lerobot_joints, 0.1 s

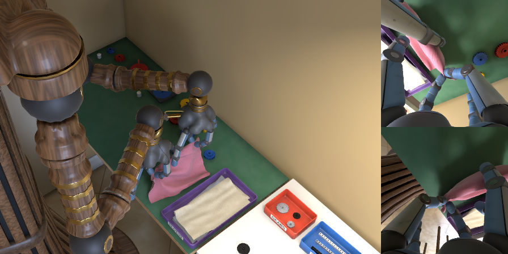R joints -77 -17 31 115 9 -99 107, 363 -32 868, 1 1 -100, 52 -85 0, 1, tips 0 -6 175, 116 0 177, 2 15 174, -115 0 177. L joints 28 16 -66 95 17 -102 -22, 541 15 894, -3 -2 -100, -48 88 0, 0, tips 0 11 175, 115 0 177, -1 -8 174, -115 0 177. Torso joints 583. Base. Camera 21 -1018 2297, 29 59 -75, 91 -41 3
{"right_j1.pos": -77.0, "right_j2.pos": -17.1, "right_j3.pos": 31.0, "right_j4.pos": 114.6, "right_j5.pos": 8.6, "right_j6.pos": -98.8, "right_j7.pos": 107.3, "right_grip.pos": 0, "right_thumb_x.pos": 0.0, "right_thumb_y.pos": -5.7, "right_thumb_z.pos": 174.9, "right_index_x.pos": 116.1, "right_index_y.pos": 0.1, "right_index_z.pos": 177.0, "right_middle_x.pos": 2.4, "right_middle_y.pos": 14.6, "right_middle_z.pos": 174.3, "right_ring_x.pos": -115.2, "right_ring_y.pos": 0.0, "right_ring_z.pos": 177.0, "left_j1.pos": 28.4, "left_j2.pos": 15.9, "left_j3.pos": -65.6, "left_j4.pos": 95.0, "left_j5.pos": 16.6, "left_j6.pos": -101.8, "left_j7.pos": -21.8, "left_grip.pos": 0, "left_thumb_x.pos": 0.0, "left_thumb_y.pos": 11.1, "left_thumb_z.pos": 174.9, "left_index_x.pos": 115.4, "left_index_y.pos": 0.0, "left_index_z.pos": 177.0, "left_middle_x.pos": -0.8, "left_middle_y.pos": -8.0, "left_middle_z.pos": 173.8, "left_ring_x.pos": -115.1, "left_ring_y.pos": 0.0, "left_ring_z.pos": 177.0, "t1.pos": 583.0, "forward.pos": 0.0, "left.pos": 0.0, "turn_left.pos": 0.0}

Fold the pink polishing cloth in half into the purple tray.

{"right_j1.pos": -77.8, "right_j2.pos": -15.9, "right_j3.pos": 30.3, "right_j4.pos": 113.7, "right_j5.pos": 7.9, "right_j6.pos": -98.7, "right_j7.pos": 108.5, "right_grip.pos": 0, "right_thumb_x.pos": 0.0, "right_thumb_y.pos": -1.4, "right_thumb_z.pos": 172.2, "right_index_x.pos": 115.8, "right_index_y.pos": 0.1, "right_index_z.pos": 177.1, "right_middle_x.pos": 0.2, "right_middle_y.pos": 7.0, "right_middle_z.pos": 170.2, "right_ring_x.pos": -115.3, "right_ring_y.pos": 0.0, "right_ring_z.pos": 176.9, "left_j1.pos": 31.6, "left_j2.pos": 13.9, "left_j3.pos": -66.3, "left_j4.pos": 95.4, "left_j5.pos": 14.6, "left_j6.pos": -101.5, "left_j7.pos": -24.7, "left_grip.pos": 0, "left_thumb_x.pos": 0.0, "left_thumb_y.pos": 6.3, "left_thumb_z.pos": 172.1, "left_index_x.pos": 115.1, "left_index_y.pos": 0.0, "left_index_z.pos": 177.1, "left_middle_x.pos": -0.2, "left_middle_y.pos": -0.7, "left_middle_z.pos": 169.2, "left_ring_x.pos": -115.5, "left_ring_y.pos": 0.0, "left_ring_z.pos": 177.5, "t1.pos": 583.4, "forward.pos": 0.0, "left.pos": 0.0, "turn_left.pos": 0.0}
